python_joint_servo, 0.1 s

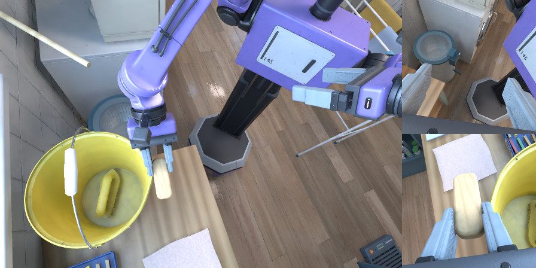R joints 150 -1 -8 89 66 -51 117, 641 -197 1188, 46 44 -77, 63 -78 -7, 35. L joints 149 30 56 88 33 -97 132, 395 12 1382, -35 -65 -68, -87 50 -3, 94. Torso joints 838. Camera 746 -135 1663, -44 -2 -90, -42 89 18
right.servo_j([2.609, -0.019, -0.133, 1.562, 1.145, -0.896, 2.050])
right.gripper.move(0.035)
left.servo_j([2.601, 0.518, 0.982, 1.541, 0.581, -1.696, 2.310])
left.gripper.move(0.094)
torso.move(0.838)

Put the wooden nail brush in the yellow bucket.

right.servo_j([2.573, -0.097, -0.234, 1.444, 1.052, -0.904, 2.119])
right.gripper.move(0.000)
